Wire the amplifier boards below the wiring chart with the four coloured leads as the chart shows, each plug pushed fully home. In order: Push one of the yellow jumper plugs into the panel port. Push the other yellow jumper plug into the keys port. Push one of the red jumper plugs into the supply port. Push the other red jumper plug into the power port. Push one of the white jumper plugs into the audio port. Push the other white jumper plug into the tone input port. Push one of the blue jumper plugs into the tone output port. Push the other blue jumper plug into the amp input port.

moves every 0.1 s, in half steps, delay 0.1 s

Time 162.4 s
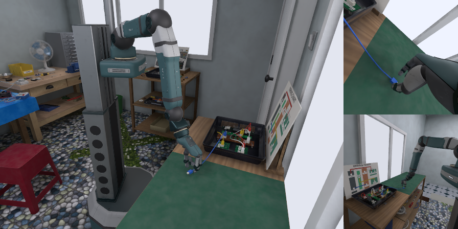C525 R523641417494600494568500427016t515525624i515569625m506544574e488504460

R500512500
hold
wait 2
R500500503t500505500i500496500
R499502504500498500500
R499502504t500505500i500495500
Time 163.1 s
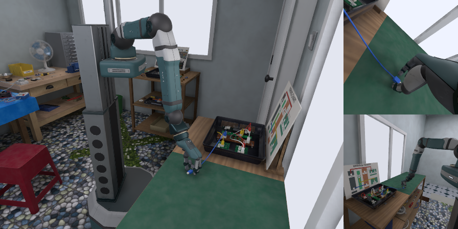C525 R523642417494600494568499427013t515528624i515567625m506543574e488505460

Rt500504500i500495500
R500500500500500500500t500504500i500495500
R500500500t500504500i500495500
Rt500505500i501495500
Rt500505500i501495500
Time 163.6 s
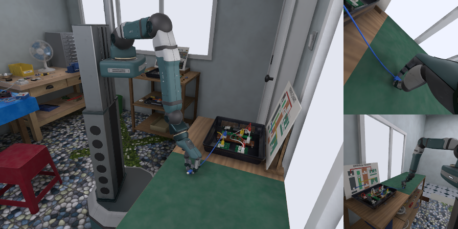C525 R523642418494600493569499427004t515533625i515560626m506543574e489505460

R500500500499498501500t500502499i500497499
R503500500493488507500t500503498i500497498m500500498
R506502500487476513500m500500497
R508502500482468516500m500500497
R508500500478464517500m500500497
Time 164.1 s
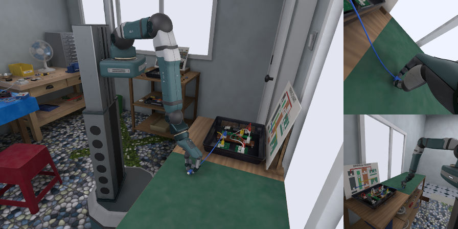C525 R523643417489598486577500437002t515534624i516559625m506544572e490506460

R507500501476464516500
R509502503475464514500
R509504503470466513500
R507504504469468512500
R504504504468470510500
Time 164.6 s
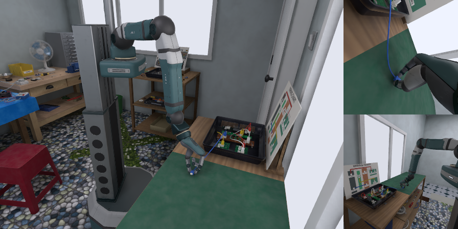C525 R525643417485590460593499463002t515534624i516559625m506544570e492508462

R504504504465470510500
R503506506463472509500
R503506506463476506500
R503506506465480505500
R501506504470484502500
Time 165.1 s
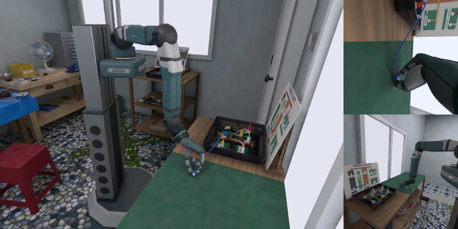C525 R527643417494568427600500491002t515534624i516559625m506544570e495517463

R500504503483492500500
hold
R500500500
R500500500500500500500
R500496500t502505499i501496499m500500499
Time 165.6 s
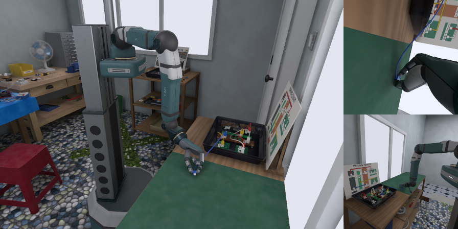C525 R527643417497560420600500496002t515534624i516559625m506544570e495520463

R501476499508504500500t502509498i501492498m500500498
R504452501520508497500t502514496i502487496m500500497
R519432524530510495500m500500497
R537422550535508493500m500500497
R553424574538506492500i502487495m500500497
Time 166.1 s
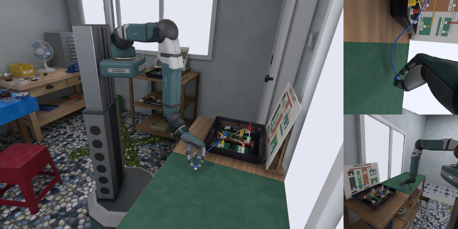C525 R530632421495572431600498491001t515535624i516558625m506544567e496501467

R563430590537504494500m500500497
R568438597537504494500
R570446600537504494500
R573464602534508491500
R576482608535510487500m500501499
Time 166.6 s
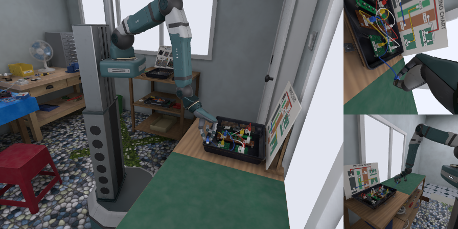C525 R547616447497591459599496485001t515535624i516558625m506544564e501482484

R576494611535512487500
R576498611535514487500
R578498612535514490500
R578500612535514490500
R576506611534514491500
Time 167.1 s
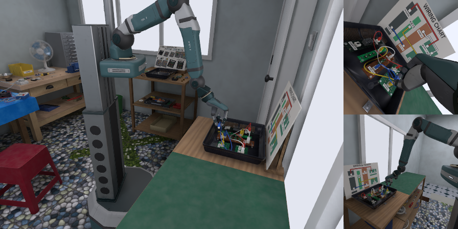C525 R565615474504599487596493472001t515535624i516558625m506545563e508481497

R573514611531512491500
R571528608525508491500
R569542604521504490500
R560552590517504491500
R547554572514502494500
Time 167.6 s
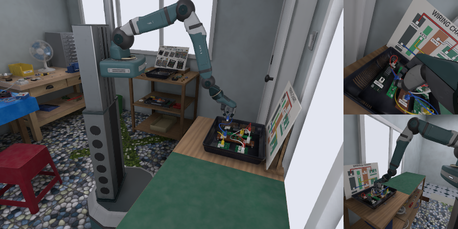C525 R586622506512598514592495461001t515535624i516558625m506545563e518493514

R527550541507502496500
R510542513
R501530499
R500520494
R497510492500502497500
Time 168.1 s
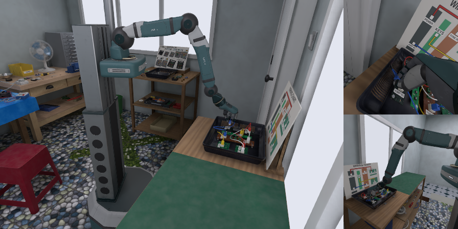C525 R591633514514597519591495460001t515535624i516558625m506545563e521503516

R494502486
R493498485500502500500
R494494486501502501500
R494496486500504500500
R494496486
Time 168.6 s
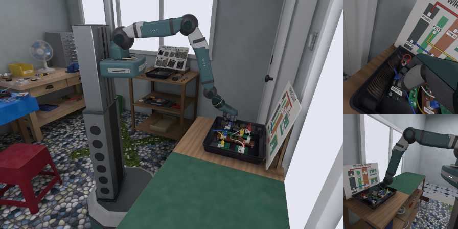C525 R590633510515597519590494458001t516535624i516558625m506545563e521503514

R496490490
R496484493
R490488485500504500500
R487492479
R491496486
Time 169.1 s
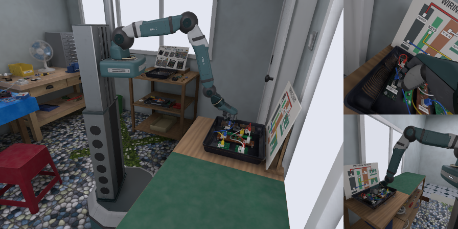C525 R588631507516597519589494455001t516535624i516558625m506545563e520500512

R497498494501502501500
hold
R500500497500500500500
R500500500t501513496i502489496
R504502510497494503500t501511497i502490497
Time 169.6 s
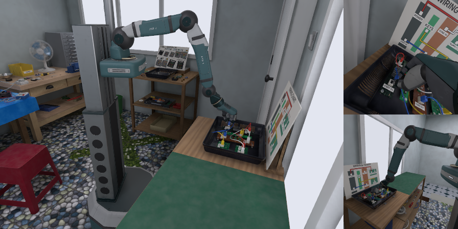C525 R587630505516597519589494454001t516535624i516558625m506545563e520500512

R507506518496490504500t500510497i501491497
R507510515t500509497i501492497
R504510507
R503506500i501493498
R499504496t501508498
